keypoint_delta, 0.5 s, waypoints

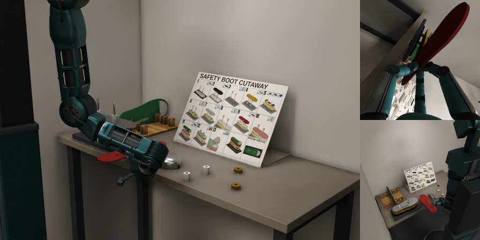R -155 550 1535, -37 2 93, -1 -100 1, 0, tips 0 -11 151, 5 3 151, -5 3 151. Base. Camera 662, 0 27 96, 100 0 0

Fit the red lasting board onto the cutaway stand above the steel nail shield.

R515398542539597487526525515t500528481i466480467m533481467 B500500500
